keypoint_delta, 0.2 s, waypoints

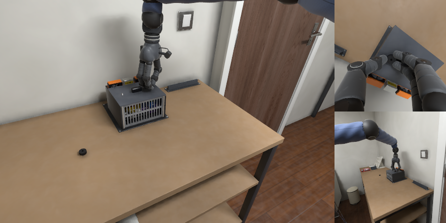R -54 443 857, -3 100 -4, -51 -5 -86, 14, tips 0 -19 176, 15 17 177, -15 17 178. Base. Camera 1388, 2 56 83, 100 -4 0

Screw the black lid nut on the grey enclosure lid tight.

R504500497493499487494500521t500510496i500495498m500489496 B500500500
